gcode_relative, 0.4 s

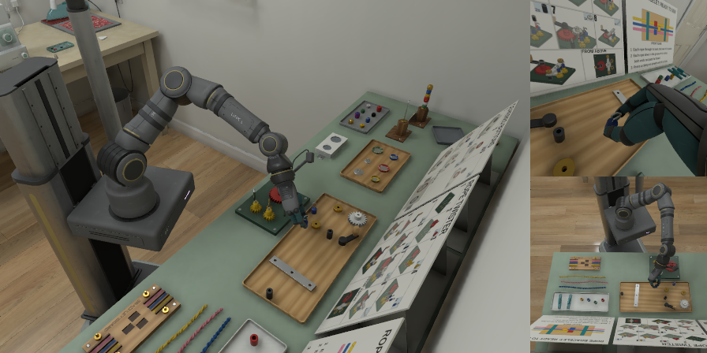R 572 -23 83, 45 4 -89, 9 -100 0, 4, tips 13 28 104, 13 51 106, 6 38 53. Base. Camera 629 -724 826, -17 74 -65, 97 23 0

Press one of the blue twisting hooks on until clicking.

G91 G1 X-67.6 Y36.2 Z4.9 A0.2 B0.1 C9.4 S0.0
